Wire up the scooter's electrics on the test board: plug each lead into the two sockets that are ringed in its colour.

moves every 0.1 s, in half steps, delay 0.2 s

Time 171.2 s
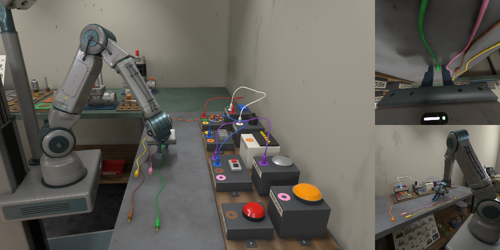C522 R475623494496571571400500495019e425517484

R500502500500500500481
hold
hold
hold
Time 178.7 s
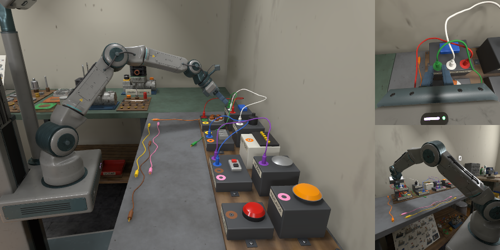C522 R545592556571570503504500400020e423533520

R378448493498490514500
R368464494497484522500
R364484490496478532508
R365498484493472539500
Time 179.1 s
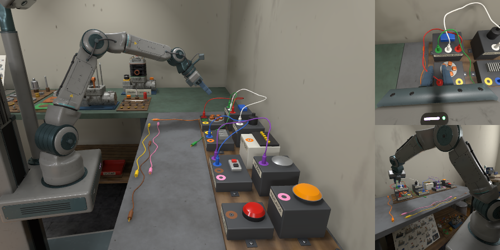C522 R521581556565576507511500401020e407519510

R385514468488466545500
R424530449485462550500
R463542428481462552500
R489548416477460549500
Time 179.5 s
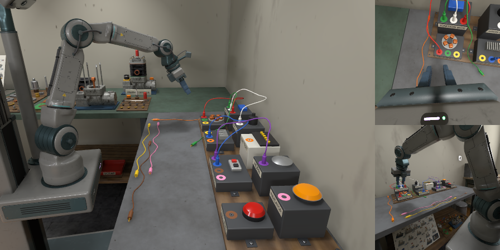C522 R498583550538592513533499406028e403512496

R500550411475460547500
R506550410473462547500
R514550411470462544500
R528550411466462540500e586558536
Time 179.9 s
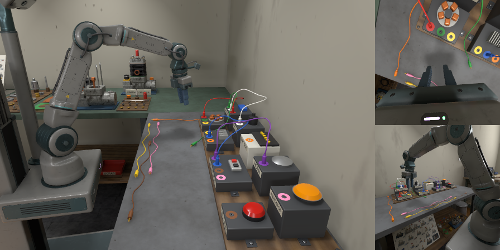C522 R497593532503600502557500418028e415516497

R542552417465464536500
R552558430463466531500
R547558450470472524500
R534550470480480515500
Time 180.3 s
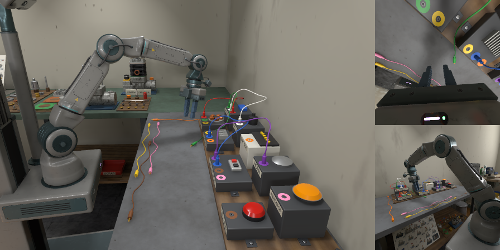C522 R505603516480595477577500436028e433530504

R518530486489490507500
R506514497496496501500
hold
hold
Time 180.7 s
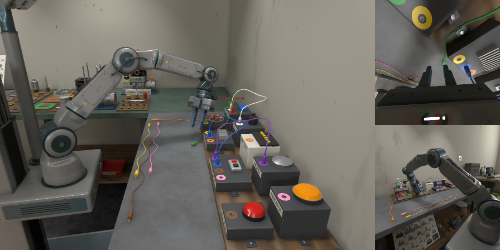C522 R510611512476591465582500443028e441538508

hold
R497508490500502500491
R493518475500506500500
R488534456500512500500
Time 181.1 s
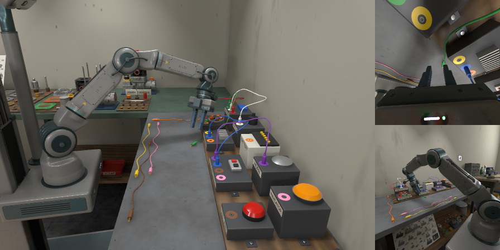C522 R509611511476591465582500443028e441537507

R485546447500514500500
R488544456500510500500
R494534473
R497522490500502500500
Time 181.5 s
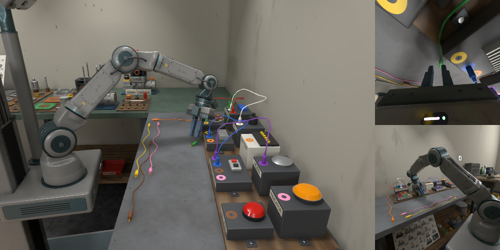C522 R507619502473591467577500437019e441536505

R499516496
R498514502
R498514502
hold
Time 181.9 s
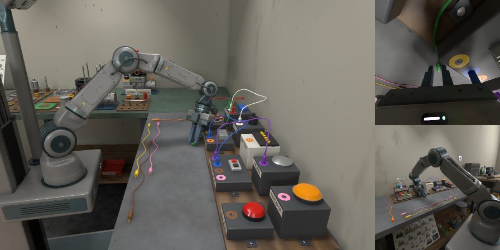C522 R506623501473591468577500436019e442537505

R500504500
R500500500500500500481
hold
hold
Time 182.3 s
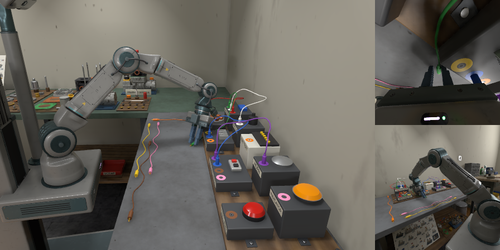C522 R506624501473591468577500436017e442537505

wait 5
R500502500
hold
hold
R500484500502502498500
R498464502505506495500
R483434510510520489500
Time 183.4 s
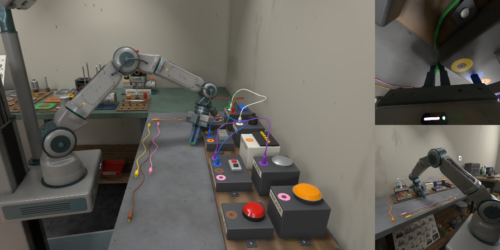C522 R506623501473591468577500436011e442537505

R463420521514534486500
R439422536514548484500
R427438549514556484500
R433456560515556478500
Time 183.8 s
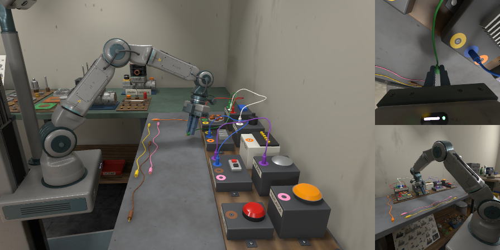C522 R500609505477595481561499421011e431526500

R451468566516552468500e406448479
R470480571516548458500e410456482
R486486575515542452500
R500490575511536447500
